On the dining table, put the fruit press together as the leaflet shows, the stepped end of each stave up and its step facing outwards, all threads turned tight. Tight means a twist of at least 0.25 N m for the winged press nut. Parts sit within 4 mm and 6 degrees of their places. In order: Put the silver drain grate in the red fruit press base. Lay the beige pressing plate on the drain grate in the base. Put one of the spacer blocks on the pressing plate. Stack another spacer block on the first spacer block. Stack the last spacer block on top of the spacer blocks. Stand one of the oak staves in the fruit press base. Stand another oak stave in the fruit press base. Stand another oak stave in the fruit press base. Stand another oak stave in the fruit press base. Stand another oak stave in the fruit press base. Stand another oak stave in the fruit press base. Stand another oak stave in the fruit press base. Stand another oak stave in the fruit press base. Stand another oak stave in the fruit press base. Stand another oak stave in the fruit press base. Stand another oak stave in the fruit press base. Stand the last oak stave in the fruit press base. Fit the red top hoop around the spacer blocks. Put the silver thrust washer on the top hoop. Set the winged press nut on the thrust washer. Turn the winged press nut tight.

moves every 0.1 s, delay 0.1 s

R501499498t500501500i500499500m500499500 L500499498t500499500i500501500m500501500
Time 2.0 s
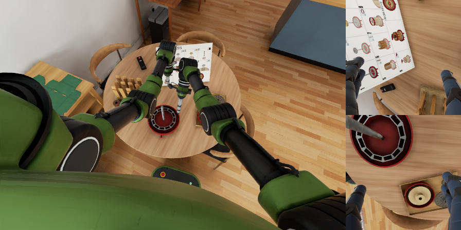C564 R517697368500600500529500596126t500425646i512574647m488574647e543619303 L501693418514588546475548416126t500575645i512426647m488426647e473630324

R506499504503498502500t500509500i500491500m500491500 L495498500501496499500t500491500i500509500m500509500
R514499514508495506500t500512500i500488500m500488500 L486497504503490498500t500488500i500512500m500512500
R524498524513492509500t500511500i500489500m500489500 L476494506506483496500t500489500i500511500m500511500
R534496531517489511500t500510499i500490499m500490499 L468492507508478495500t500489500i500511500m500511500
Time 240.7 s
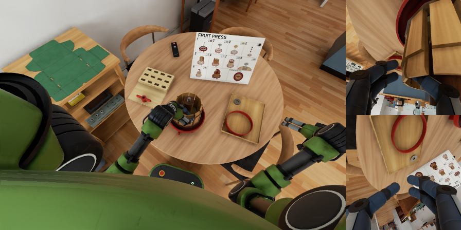C565 R634663314485570570421450534013t500485644i512515645m488516645e565653235 L520672328565575506480510597017t500518645i512483647m488484646e435651242

R493514502512526524500i500502501 L489475503494488490500i500499500
R493515502510526524500 L489479507491483485500m500499500
R493515502510525524500 L489480511489479481500m500499500
R493514503509525524500 L488482516488476480500
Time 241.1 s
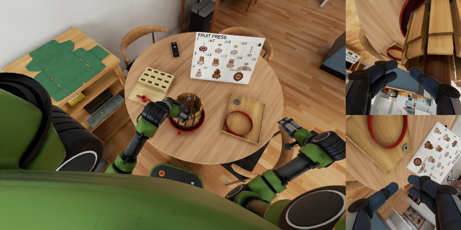C565 R632668315491556582451426545017t500482646i512516646m488517646e561654232 L516664330573568511468520592020t500519646i512482647m488482647e436651239

R493514503508525525500 L488484519487474479500
R493514503507526526500 L487486522486474479500
R493514503506526526500 L487487524486474478500
R492515503505526526500 L487489525486475478500
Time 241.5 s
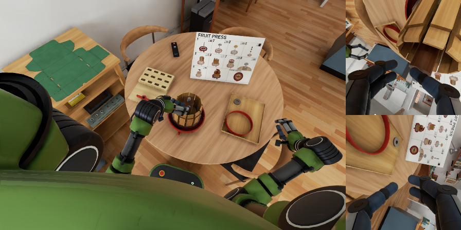C565 R631673317501547588488412547017t500482646i512516646m488517646e558654230 L513658337582551525451543575020t500519646i512481647m488482647e439650238

R492514504505525526500 L486490526486475478500
R492515504504525526500 L486492526486475479500
R492515504503525527500 L485493526486474479500
R492515504501524527500 L484494526486474478500
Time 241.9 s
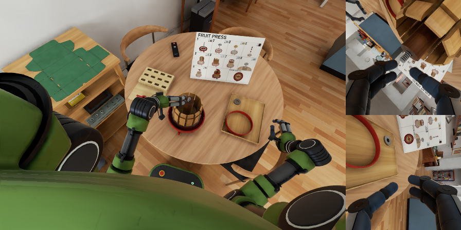C565 R629678318514545588528413540017t500482646i512516646m488517646e555654229 L508655346584535542446567551020t500519646i512481647m488482647e441651238

R492514505500524528500 L483494526487475478500
R492514505499524528500 L482495526487475478500
R493514505498524528500 L481496526486475478500
R493514505496523528500 L480497525486475478500
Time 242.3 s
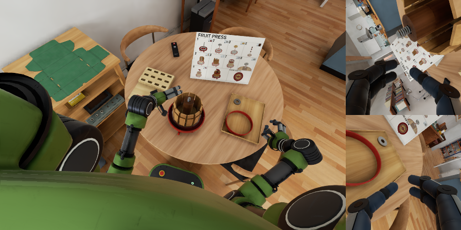C565 R626683320523551583564428526017t500482646i512516646m488517646e555654229 L503653356576523561455586524020t500519646i512481647m488482647e444652240

R493514505495522529500 L478497524486475478500
R493514505494522529500 L477497523487475478500
R493514504493522529500 L476498522487475478500
R494514505492521529500 L475498521487475478500
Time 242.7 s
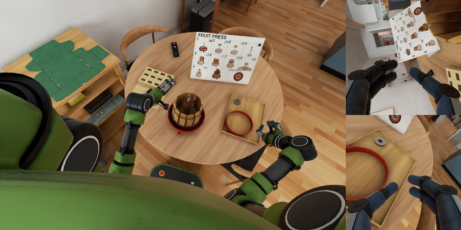C565 R624689322525564573589455509017t500482646i512516646m488517646e558654231 L495652365560516578476597498020t500519646i512481647m488482647e446652242

R494514505491520529500 L473498520487475477500
R494514505490520529500 L472499518487474477500
R495513504488519529500 L471500516487474478500
R495513504487518529500 L470500514487474478500
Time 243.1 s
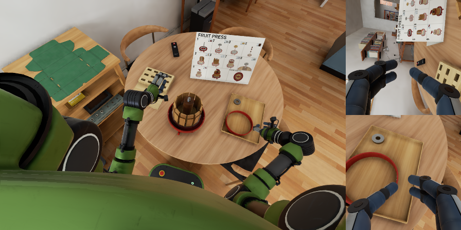C565 R622694323517578560599487489017t500482646i512516646m488517646e563654235 L486651372540516590505598480020t500519646i512481647m488482647e447653245

R496513504486517529500 L468500512487475478500
R497513504485516529500 L467500510488474477500
R497512504484516529500 L467500508488474478500
R498512503484514529500 L467501506488474478500
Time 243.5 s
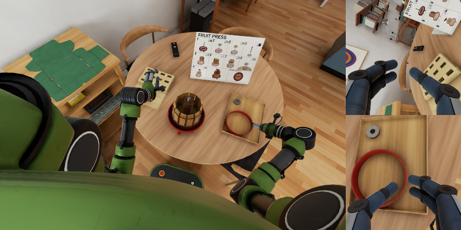C565 R621698324502589546595513472017t500482646i512516646m488517646e569653239 L476652376520522596533590473020t500519646i512481647m488482647e448653247

R499511503484513528500 L466500504488474478500
R500509502485511525500 L466501503488474477500
R500508501486509521500 L466501501489474477500
R500512500491506514500 L466501500489474477500
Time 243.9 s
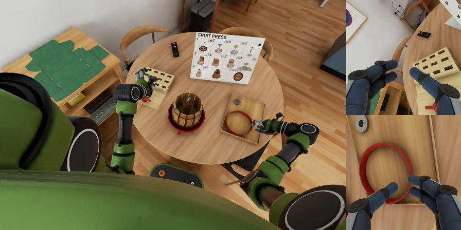C565 R620703325475592529579537451017t500482646i512516646m488517646e581649248 L463652378495535594566571477020t500519646i512481647m488482647e449654251

R500515500495503508500 L465500498489474478500
R500513499 L465500497489474478500
L465501496489474478500
R499502499 L465501495490473477500
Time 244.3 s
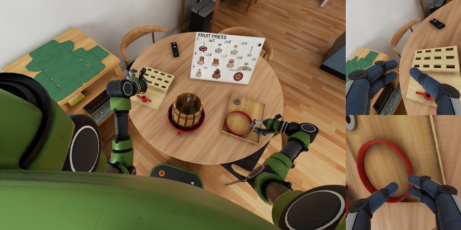C565 R620707325467591524573541446017t500482646i512516646m488517646e584647250 L451653377479550584587549492020t500519646i512481647m488482647e450654254

L466500494490473477500
L466501493490473477500
L466500493491474478500
L467500494491474478500
